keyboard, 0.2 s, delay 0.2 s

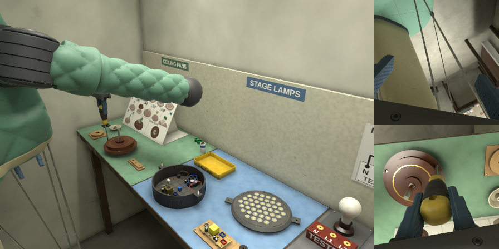R -432 473 1249, -1 100 -1, -71 0 70, 31. L -746 687 1053, 48 74 -47, 86 -50 9, 110. Base. Camera 679, -1 41 91, 100 2 0

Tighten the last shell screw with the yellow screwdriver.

R> r10 q4 x9
